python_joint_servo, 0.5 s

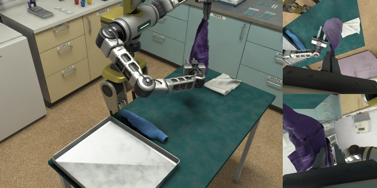R joints 62 14 -82 75 -27 67 -96, 335 127 204, -62 78 -5, -78 -62 0, 26. L joints 126 46 -83 103 120 -103 -160, 375 162 451, 15 -14 -98, 70 71 0, 2. Torso joints 480. Base. Camera 881 -1111 1003, -45 64 -62, 81 58 1
right.servo_j([1.077, 0.249, -1.437, 1.315, -0.469, 1.177, -1.671])
right.gripper.move(0.026)
left.servo_j([2.207, 0.801, -1.452, 1.804, 2.097, -1.802, -2.785])
left.gripper.move(0.002)
torso.move(0.480)
base.move(0.000, 0.000, 0.000)

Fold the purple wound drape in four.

right.servo_j([1.077, 0.248, -1.437, 1.314, -0.469, 1.178, -1.671])
right.gripper.move(0.011)
left.gripper.move(0.003)
